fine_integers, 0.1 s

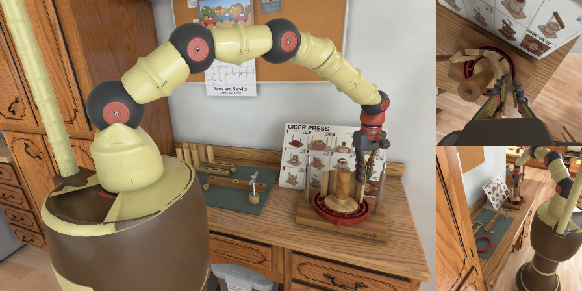R 637 -493 162, 0 1 -100, 62 -78 -1, 11. Base. Camera -343 -541 699, 76 52 -39, 53 -84 -9
63672,-49316,16223,-29614,-10299,0,1109,0,0,0

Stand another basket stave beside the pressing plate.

63706,-49334,15600,-29624,-10295,-27,729,6,14,1
